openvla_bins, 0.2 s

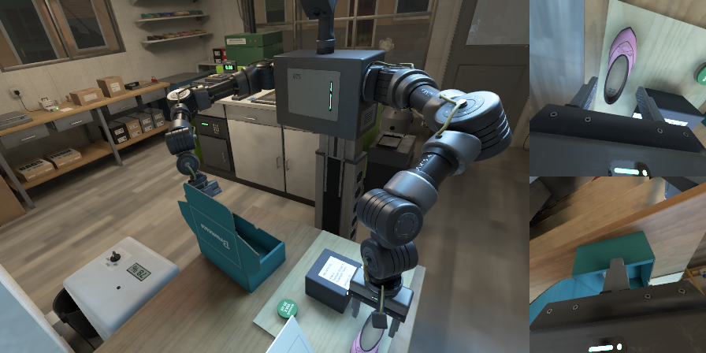R -170 144 936, 40 90 19, 68 -43 59, 0. L 240 318 596, 8 85 52, -80 -25 54, 68. Base. Camera 1500, -8 -85 -52

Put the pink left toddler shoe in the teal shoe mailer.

128 128 128 128 128 128 0 130 145 138 129 131 130 158 128 128 128
